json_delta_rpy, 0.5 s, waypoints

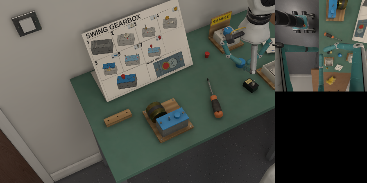R 395 -155 308, 0 0 -100, 87 -50 0, 17, tips 0 -15 167, 13 7 167, -13 7 168. Base. Camera -60 373 1055, 57 -22 -79, -44 -89 -7

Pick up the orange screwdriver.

{"arm": {"position": {"x": -0.2, "y": -6.0, "z": -0.7}, "rotation": {"roll": 0.2, "pitch": 0.0, "yaw": 0.0}, "grip": 0.09, "thumb": {"thumb_x": 0.0, "thumb_y": -0.1, "thumb_z": -0.1}, "index": {"index_x": -0.2, "index_y": -0.2, "index_z": -0.1}, "middle": {"middle_x": 0.3, "middle_y": 0.6, "middle_z": -0.1}}, "base": {"forward": 0.0, "left": -2.2, "turn_left": 0.0}}
